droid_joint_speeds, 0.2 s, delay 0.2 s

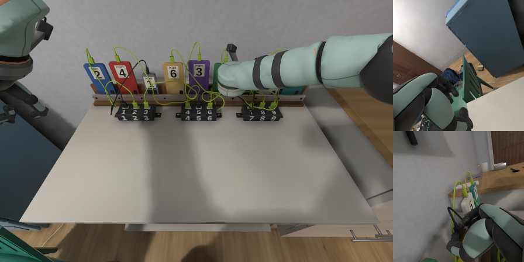R joints 123 36 -121 74 -153 91 -16, 767 -189 125, 88 0 -48, -1 -100 0, 0, tips 17 30 90, 16 45 91, 6 37 53. L joints 154 78 -124 114 -128 146 -79, 444 323 213, -1 0 -100, 34 -94 0, 15, tips 14 -20 90, 14 -58 91, 6 -37 62. Torso joints 120. Base. Head 0 33. Camera 237 2 436, 64 0 -77, 0 -100 0

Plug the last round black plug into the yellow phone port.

[0.16, 0.12, -0.06, 0.38, -0.03, 0.17, 0.08, 0.80, -0.005, -0.035, 0.005, -0.006, 0.033, 0.001, 0.000, -0.006, 0.021, 0.00, 0.01, 0.00, 0.01, 0.00, 0.00, 0.01, 0.82, 0.000, 0.000, 0.000, 0.000, 0.000, 0.000, 0.000, 0.000, 0.000, 0.001, 0.000, 0.000, 0.00, 0.00, 0.00]
